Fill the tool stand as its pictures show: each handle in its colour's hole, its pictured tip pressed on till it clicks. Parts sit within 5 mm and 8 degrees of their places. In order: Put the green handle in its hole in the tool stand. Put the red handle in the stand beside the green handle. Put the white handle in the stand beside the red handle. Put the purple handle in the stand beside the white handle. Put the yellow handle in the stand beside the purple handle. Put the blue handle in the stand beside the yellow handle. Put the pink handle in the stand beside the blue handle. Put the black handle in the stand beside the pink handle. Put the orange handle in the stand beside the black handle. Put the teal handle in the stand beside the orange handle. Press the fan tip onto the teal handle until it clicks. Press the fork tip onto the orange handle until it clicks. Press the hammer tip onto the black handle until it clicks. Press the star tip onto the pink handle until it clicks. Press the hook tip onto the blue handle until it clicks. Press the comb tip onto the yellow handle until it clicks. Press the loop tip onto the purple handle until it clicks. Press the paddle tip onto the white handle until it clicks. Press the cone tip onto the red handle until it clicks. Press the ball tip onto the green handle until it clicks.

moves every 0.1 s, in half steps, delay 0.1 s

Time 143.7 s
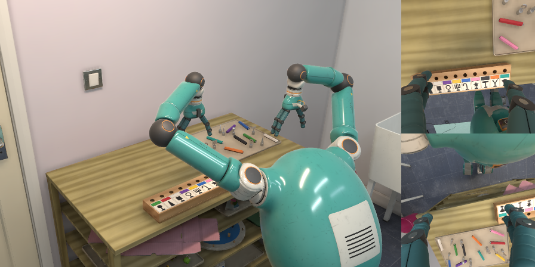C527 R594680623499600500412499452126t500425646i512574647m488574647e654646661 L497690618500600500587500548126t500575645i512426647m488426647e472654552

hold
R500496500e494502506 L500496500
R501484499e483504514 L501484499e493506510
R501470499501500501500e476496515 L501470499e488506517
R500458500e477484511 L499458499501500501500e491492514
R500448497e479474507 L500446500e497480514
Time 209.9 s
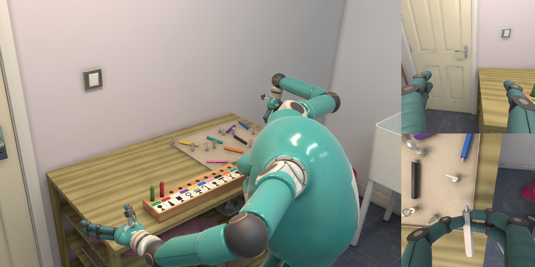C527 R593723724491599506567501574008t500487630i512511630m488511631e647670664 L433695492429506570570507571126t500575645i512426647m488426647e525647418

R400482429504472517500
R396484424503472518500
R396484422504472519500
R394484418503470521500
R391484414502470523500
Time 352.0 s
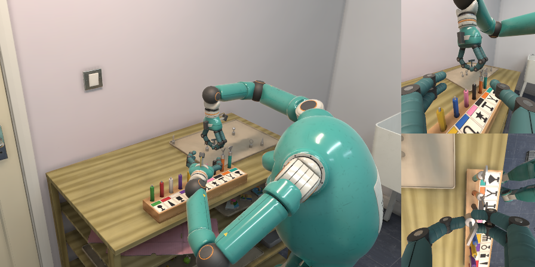C527 R517707623508600497576492435007t500488628i512513630m488511630e565661675 L509700591517506598598507483079t500549645i512452647m488452647e511705460

R496526463496466500500
R499528482497476501500
R499522493497486501500
R501514498
hold
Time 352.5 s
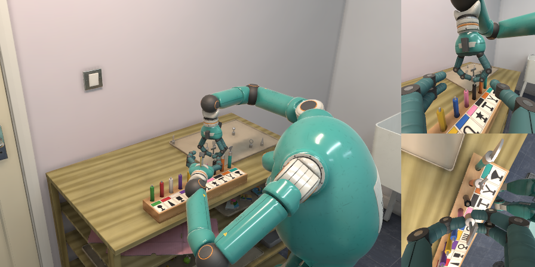C527 R517713616509600496590490457007t500488628i512513630m488511630e562665673 L509700591517506598598507483079t500549645i512452647m488452647e511705460

hold
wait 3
R501500503
hold
hold
hold
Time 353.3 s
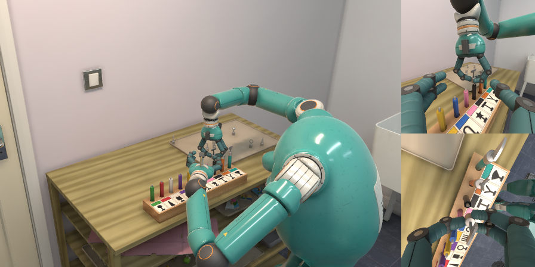C527 R517713616509600496589490456007t500488628i512513630m488511630e562665673 L509701591517506598598507483079t500549645i512452647m488452647e511705460

R505502509504500502500 L499502517
R509504515506502501500 L498502539
R510506517 L496504564
R507510514504502502500 L495506581
R503512508 L495508590
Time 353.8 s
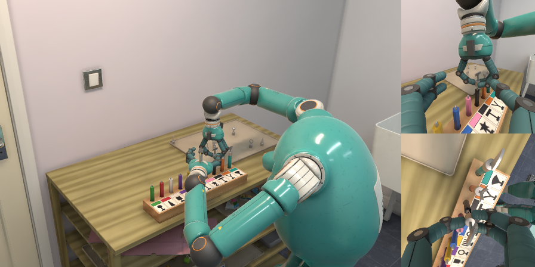C527 R519715619508600499589493455007t500488628i512513630m488511630e565665675 L508701603517506598598507482079t500549645i512452647m488452647e505704472

R503512503 L495508585
R502508501 L496506568
R500506500t500502500i500495497 L497504547
L497502523
hold
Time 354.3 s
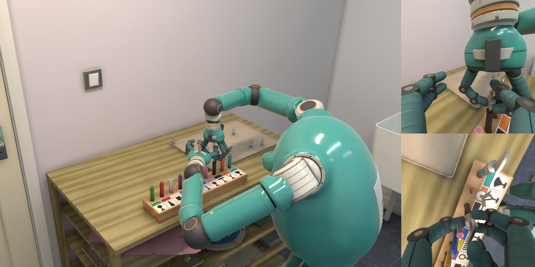C527 R519717620507600500589493455007t500488628i512512630m488511630e565666675 L508703619517506598598507482079t500549646i512452647m488452647e501704488

hold
Rt500503499i500495497m500498500
Ri500494497 L501500503
R500502500503500499500 L501500518
R499502497505500498500m500498499 L498500534
R498502499507500499500t500504499 L498502539
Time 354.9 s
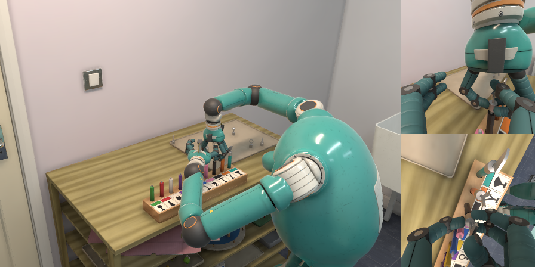C527 R519717620508600501589493455007t500488628i512512630m488510630e564666674 L507703622517506598598507483079t500549646i512452647m488452647e500704491

R498502499 L501506533
R501502498503500499500 L500510520
L499512506
R499506502 L498516499
R499508502 L497522497
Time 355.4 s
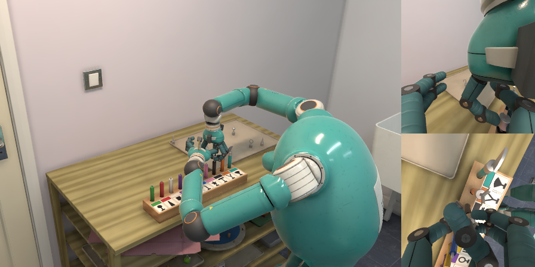C527 R519717619508600504589494454006t500488629i512512630m488510630e563666674 L507705628517505598598506483079t500549646i512452647m488452647e502706496

R501512503t500503499 L497532497
R500514504 L497540497
R500514504 L497542497
R500514504
Rm500499501 L498530499
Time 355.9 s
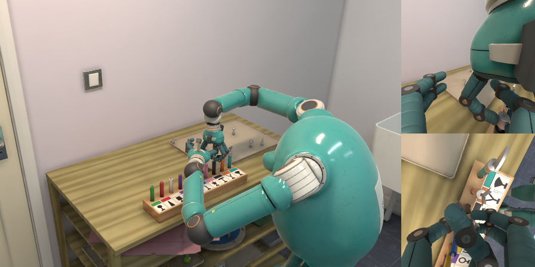C527 R519717619508600504589495454006t500487628i512511629m488510628e563666674 L507706627517505598599502483080t500550645i512452647m488452647e503708496

R500508504 L498518499
R502502501i500498500 L501506498t500497500
L503496499
R502502501 L504496500t500497500
Lt500497500
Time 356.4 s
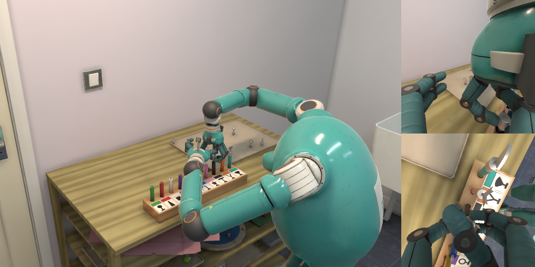C527 R519718619509600504589494454005t500488628i512510629m488510629e563667674 L507705628517507598598504483080t500550645i512452647m488452647e500704496

hold
L503502499
hold
L500496500t500500501e498492499
L502488496
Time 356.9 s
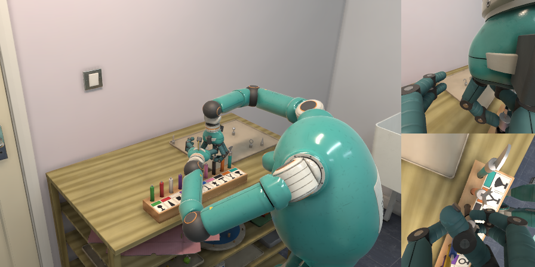C527 R519718619508600504589494454005t500488628i512510629m488510629e563666673 L507705628517506598598506483078t500548645i512452647m488452647e500704496

L500490480
L503498464t500501500
L500500461
L500498470
L501500483
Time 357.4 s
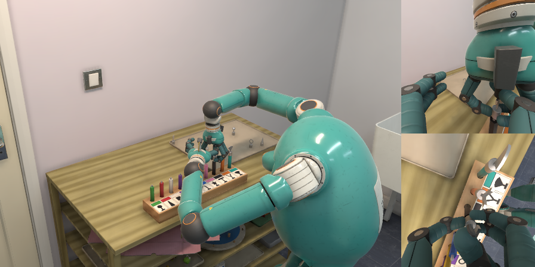C527 R519718619508600504589494454005t500488628i512510630m488511630e563666673 L507703621517506598598507483079t500549646i512452647m488452647e500703488

hold
L500502500
hold
L499502497
L502500481
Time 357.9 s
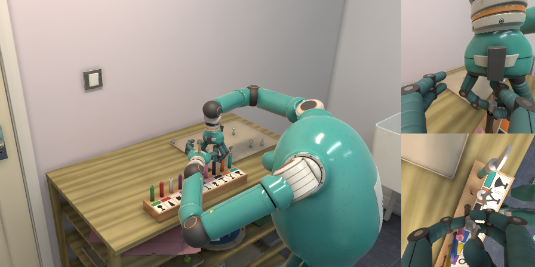C527 R519718619508600504589494454005t500488628i512510630m488511630e563666673 L507703619517506598598507483079t500549646i512452647m488452647e501703487

L503500464
R500504500504496500500 L502500455
R500504500508492497500t500503499m500498499 L503502458
R498504499511488494500e480484487 L502500475
R498506499512486492500e477472483
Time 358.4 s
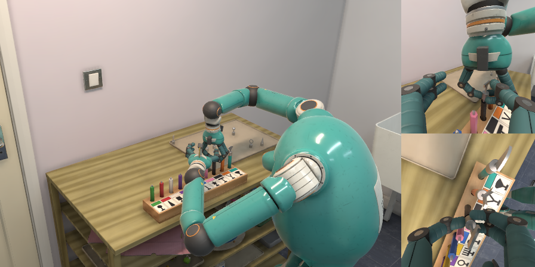C527 R519718619510599508590495458005t500488628i512510630m488510629e560665672 L508703610517506598598507483079t500549646i512452647m488452647e503704478

R500506500511486494500
R500506500509488495500e485482489
L500502500
R500504500
Lt500501499
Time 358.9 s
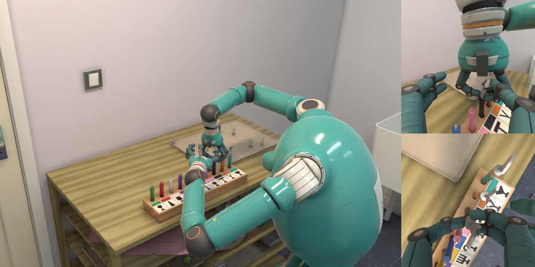C527 R519718619512598517594494466005t500488628i512511630m488510629e557660669 L508703609517506598598507483079t500549646i512452647m488452647e503704478

hold
R500500500
hold
hold
hold
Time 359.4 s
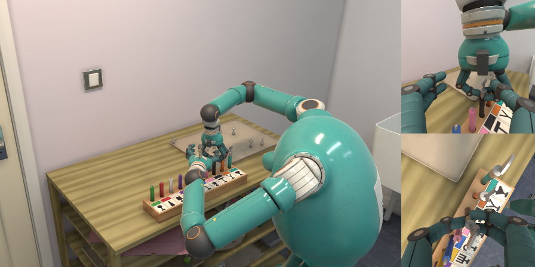C527 R519718619512598517594494466005t500488628i512511630m488511629e557660669 L508703609517506598598507483080t500549645i512452647m488452647e503704478

R500500500
hold
hold
Lt500500501
hold
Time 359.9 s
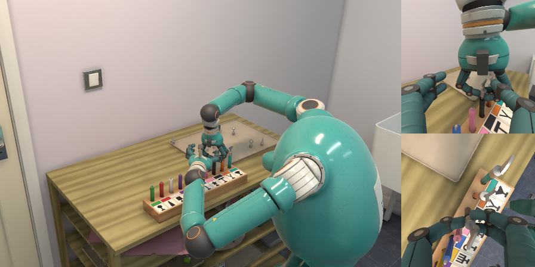C527 R519717619512598517594494466005t500488628i512511630m488511629e557660669 L508703609517506598598507483080t500549645i512452647m488452647e503704478

Rt500502499i500499499m500499499
Rt500499500i500501500m500501500
Rt500498500i500502500m500502500
Rt500497500i500503500m500503500
Rt500496500i500504500m500504500
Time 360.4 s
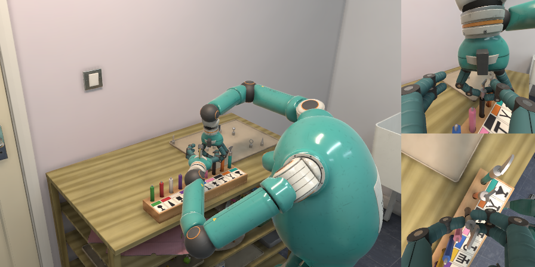C527 R519717619512598517594494466008t500487629i512512630m488512629e557660669 L508703609517506598598507483080t500549646i512452647m488452647e503704478

Rt500495500i500505500m500505500
Rm500504501
Rt500497501i500503501
hold
hold
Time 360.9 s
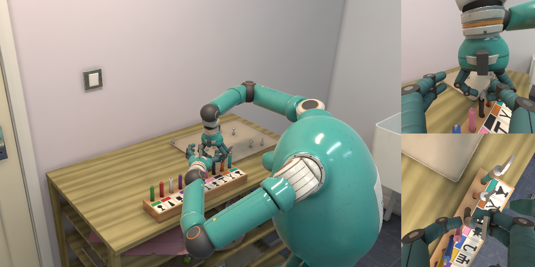C527 R519718619512598517594494466019t500481629i512518630m488517630e557660669 L508703609517506598598507483080t500549646i512452647m488452647e503704478

hold
hold
R500502500497502503500
R501504498493506506500
R503502499489508510500
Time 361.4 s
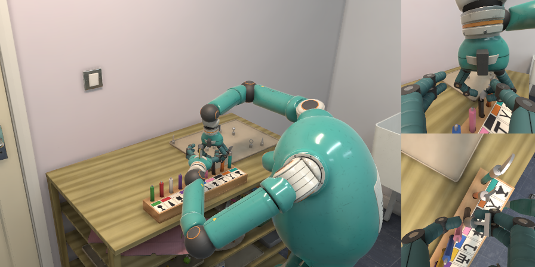C527 R519718619511598515594495465020t500481630i512518631m488517630e558661670 L508703609517506598598507483080t500549646i512452647m488452647e503704478

R503498499483510514500
R501496498483512514500
R501496498486510511500
R501498498490506507500
R500500500
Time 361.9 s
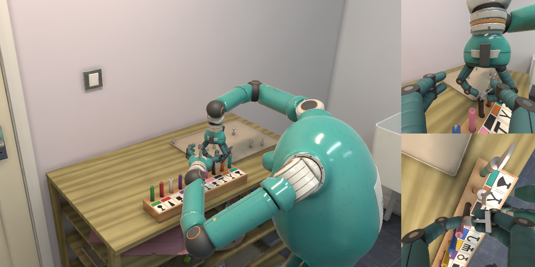C527 R519717618501600501590500457020t500481630i512518631m488517630e566661676 L508703609517506598598507483080t500549646i512452647m488452647e503704478

hold
hold
hold
R500500500498500499500t500502500i500499500m500499500
R497500497485500489500t500507500i500495500m500495500 L498500504
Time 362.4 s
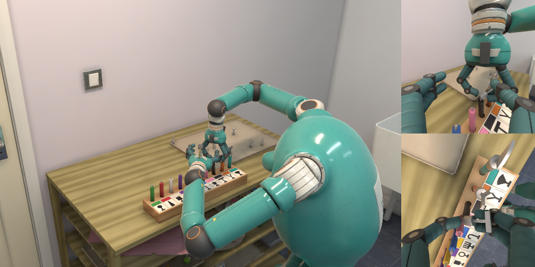C527 R519717618501600500590499456019t500481630i512518631m488517630e567662676 L508703609517506598598507483080t500549646i512452647m488452647e503704478

R495500496473500482500t500506500 L499500508
R496500498480500487500t500502500i500498500m500495500 L497500516
R498500499493500495500t500499499m500500499 L499500522
Rt500502498i500497498m500499499 L500500524
Rt500504497i500495498m500498499 L498502525
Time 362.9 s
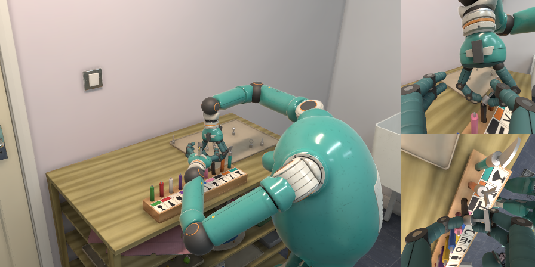C527 R518717617510599487589485457014t500484630i512516631m488514630e567664677 L508703614517506598598507483080t500549646i512452647m488452647e502704482

R499502502506500501500t500505497i500495498m500497499 L496500524
R500502504509498500500 L498500523
R497502501497498492500t500505498i500495498m500497499 L499500517
R496502498486500483500 L500500511
R498502499487500485500
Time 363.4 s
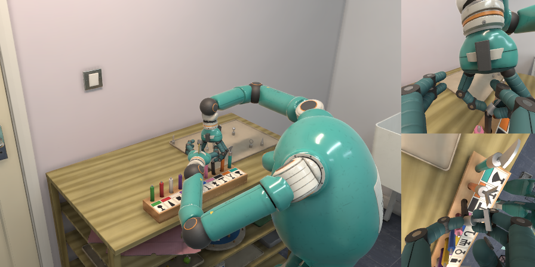C527 R518717618516598485589479458012t500485629i512515631m488513630e566664676 L507703619517506598598507483080t500549646i512452647m488452647e500704487

R498502499
hold
hold
L500498485
R500500500 L503498464
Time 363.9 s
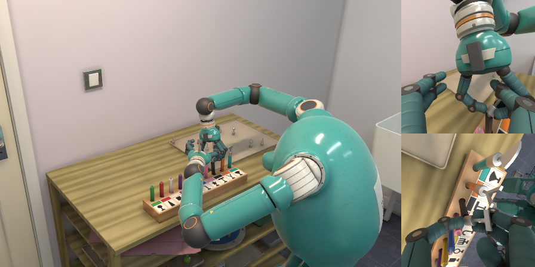C527 R518717618518597483588476459012t500485629i512515631m488513630e565665675 L507703618517506598598507483080t500549646i512452647m488452647e501703486

R503496499 L502496440
R504492500 L504494421
R503480497t500503499 L507492414
R501466494 L508492416
R497454492t500505498i500495498m500496499 L506494433
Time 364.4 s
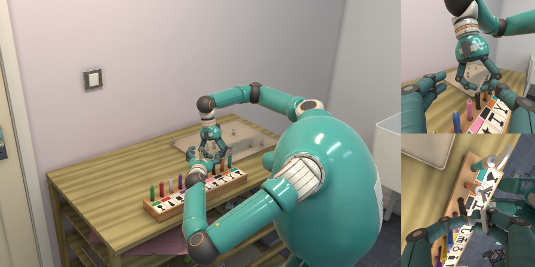C527 R519713617518597483588476459011t500485630i512514630m488513630e565663675 L509701598517506598598507483080t500549646i512452647m488452647e507704466

R495446496503500499500 L506496452
R498448510505500498500 L504498476
R501460527509498495500i500496499m500498499e499468497
R505480553515498491500t500504497i500497499e505474502 L500502500
R508502571518498488500e514474508
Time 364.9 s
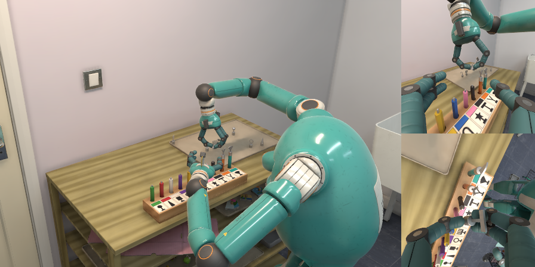C527 R519702620521597488588476459010t500485630i512513631m488512630e564657674 L510700591517506598598507483080t500549646i512452647m488452647e511705460

R510528585521498487500e518480510
R510548592523496488500e516484509
R512572593525496487500e512496507
R512586593525496487500e507516505 L500500500
R510588592525496489500t500505497e505528504
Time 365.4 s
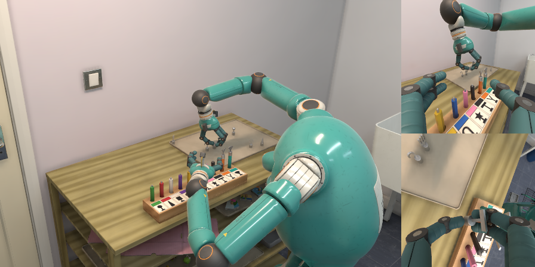C527 R522716648534594511586474455010t500485630i512514631m488512630e568654677 L510700591517506598598507483080t500549646i512452647m488452647e511705460

R511592590523496488500i500496498m500497498
R510590581522498490500
R507580569518498493500
R505560548513498495500m500497499
R504540530510498498500
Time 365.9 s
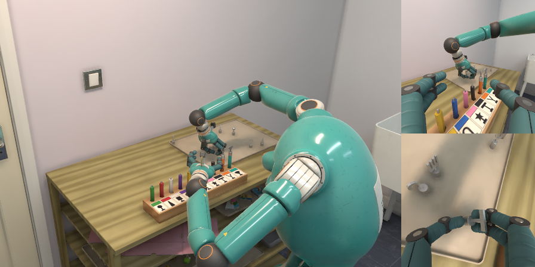C527 R525738668542587527584474453010t500485630i512513630m488512630e567664677 L510701591517506598598507483080t500549646i512452647m488452647e511705460

R501524513i500497499m500498499 L500500500
R501518503t500504497
hold
hold
hold
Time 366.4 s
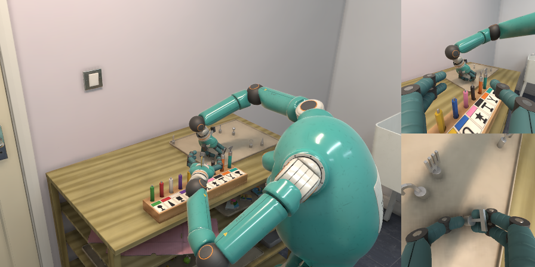C527 R525742670542586530585475453010t500485630i512514631m488512630e567666676 L510701591517506598598507483080t500549646i512452647m488452647e511705460

hold
R500500500501500498500
R498502499506500492500
R498506499509500489500
R498506499506500492500
R500506500
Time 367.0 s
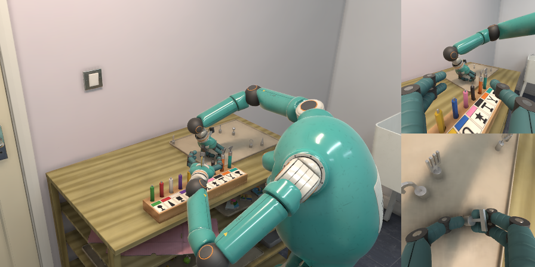C527 R525743670546582533583473451010t500485630i512514631m488512630e564667674 L510701591517506598598506483080t500549646i512452647m488452647e511705460

R500500500500500500500
hold
hold
hold
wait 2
R499500502501500498500t500503498i500498499m500499499
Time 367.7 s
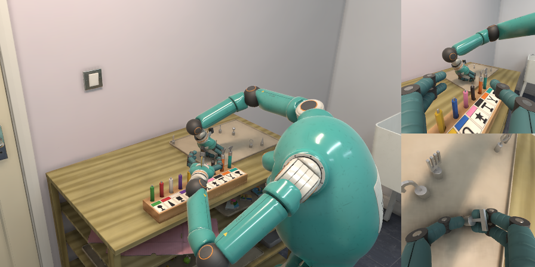C527 R525743670547582533583473451010t500485629i512514631m488512630e564667674 L510701591517506598598507483080t500549646i512452647m488452647e511705460

R497500501t500501500i500499500m500499500
R495500502t500499500i500501500m500501500
R495500502t500497500i500503500m500503500
Rt500496500i500504500m500504500
Rt500495500i500505500m500506500
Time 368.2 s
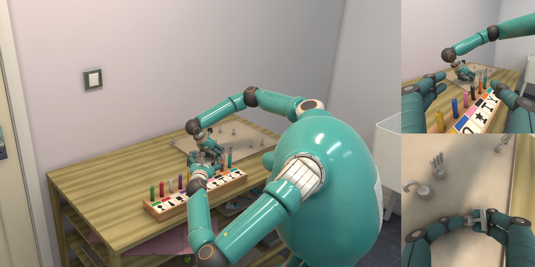C527 R524743670547581534583472451015t500483629i512516631m488514630e563668673 L510701591517506598598507483080t500549646i512452647m488452647e511705460

Rt500495500i500505500
Rt500496500
R499502502t500497500
Ri500499500
Rt500494501i500502500m500504501
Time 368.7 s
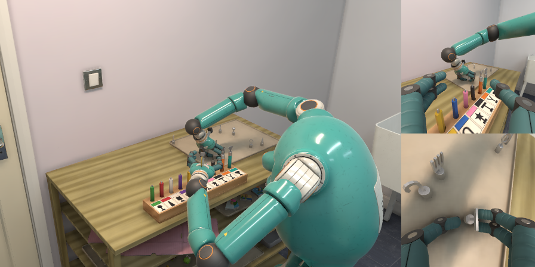C527 R524743670547582534583472451023t500480628i512521631m488519630e563668673 L510701591517506598598507483080t500549646i512452647m488452647e511705460

R503500499t500493501m500504500
R505500498t500493501
R507500499497498503500t500495501m500501500
R507502499493496506500
R504502500485492513500t500499501
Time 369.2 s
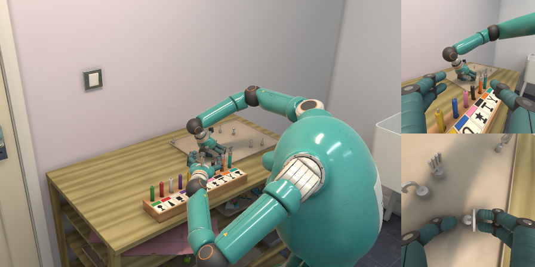C527 R525742670544583533584474453033t500473629i512523631m488523630e565667675 L510701591517506598598507483080t500549646i512452647m488452647e511705460

R503504499477486523500t500500501
R503504499468480532500t500501501
R503506499464478537500t500501501
R501504498464480537500t500502501
R499500497468482532500
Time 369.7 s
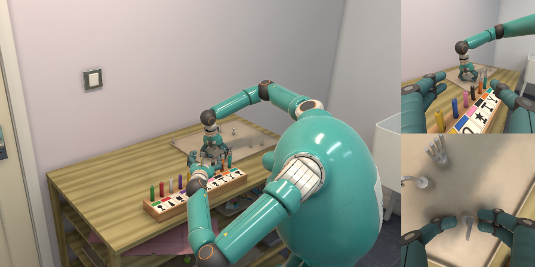C527 R525744669514598512596490474031t500474630i512523631m488523631e584663685 L510701591517506598598507483080t500549646i512452647m488452647e511705460

R500498500476486524500t500502500
R499498502484492517500
R500500500492496508500t500501499
hold
hold
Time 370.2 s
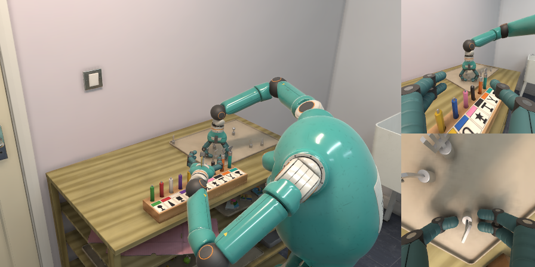C527 R524744669500600500598500482029t500476629i512523631m488523631e593661687 L510701591517506598598507483080t500549646i512452647m488452647e511705460

R499500502500500500500
R498504504500492500500
R496508505500484500500
R497508503500488500500
R499508502
hold
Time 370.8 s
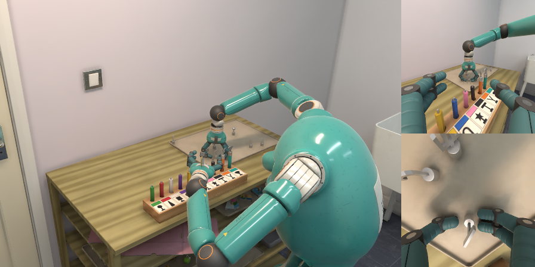C527 R524745670500600500599500490029t500476629i512522631m488523631e593662687 L510701591517506598598507483080t500549646i512452647m488452647e511705460

R500506500
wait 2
R502500501t500508500i500492500m500492500
R502494501t500512500i500489500m500488500
Ri500489500
R500496500t500499500i500500499m500500499
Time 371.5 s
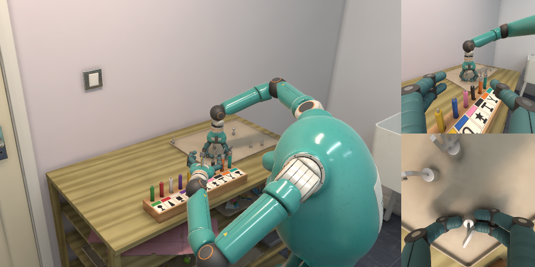C527 R524744670500600500599500490010t500486629i512514630m488513630e593662687 L510701591517506598598507483080t500549646i512452647m488452647e511705460

Rt500500499i500499499m500499499
Rt500502497i500498498m500498498
Ri500496499
Rt500502501i500498501m500498501
Rt500499501i500501501m500501501
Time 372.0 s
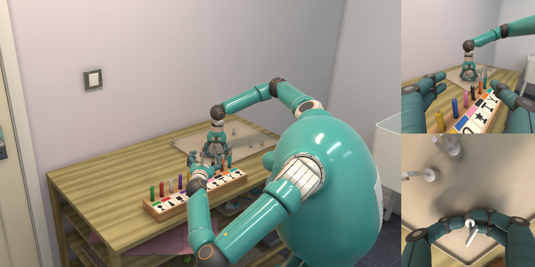C527 R524744670500600500599500490008t500487628i512512630m488512629e593662687 L510701591517506598598507483080t500549646i512452647m488452647e511705460

Rt500501500i500499500m500499500
Rt500504498i500498499m500498499
hold
Rt500504499i500497499m500497499
Rm500496499
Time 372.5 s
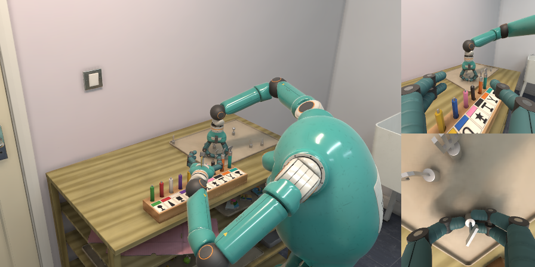C527 R524744670500600500599500490007t500488628i512512630m488512630e593662687 L510701591517506598598507483080t500549646i512452647m488452647e511705460

R500498500i500496499
R500486500t500504498i500496498
R500468500
R500444500i500496498m500496498
R500424500e509462500
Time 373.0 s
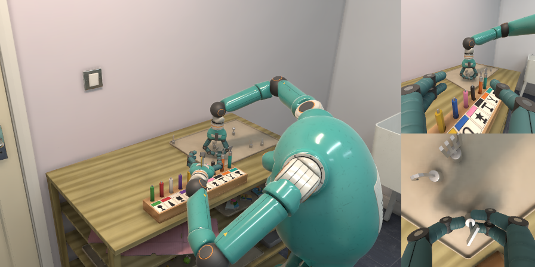C527 R524739670500600500599500490006t500488628i512512630m488511630e594660688 L510701591517506598598507483080t500549646i512452647m488452647e511705460

R499410488501502498500e505456498
R497404472499504497500
R494418445499508497500
R489436421499512497500
R487452405498516495500
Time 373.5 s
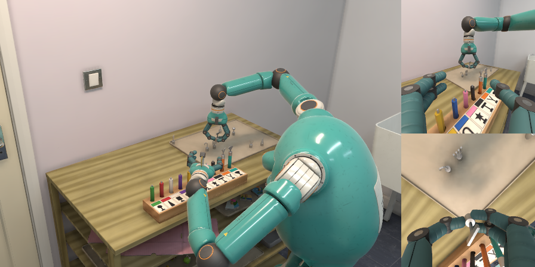C527 R523715659501600500599499484006t500488628i512512630m488511630e592650686 L510701591517506598598507483080t500549646i512452647m488452647e511705461

R486460398498518495500
R486468393498518495500e434494477
R486478393498518495500e428492470
R487490396499518493500e426498465
R487500400498518495500e429504462
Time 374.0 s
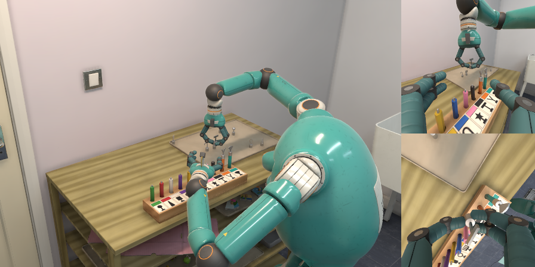C527 R519707630506600498594494467006t500488628i512512630m488511630e573649679 L510700591517506598598507483080t500549646i512452647m488452647e511705460

R490516419498516495500
R493526442498514495500
R494526469499510497500
R499522488498506499500
R501514498
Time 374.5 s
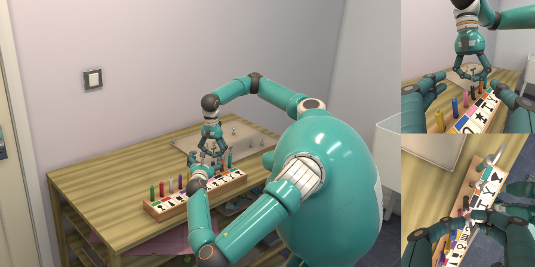C527 R517712616509600496590490457006t500488628i512512630m488511630e563652673 L510701591517506598598507483080t500549646i512452647m488452647e511705461

hold
hold
hold
R498502504502498501500t500504499i500495497 L497502516
R498504505502494501500 L495504535
R495508507502492501500 L492506558
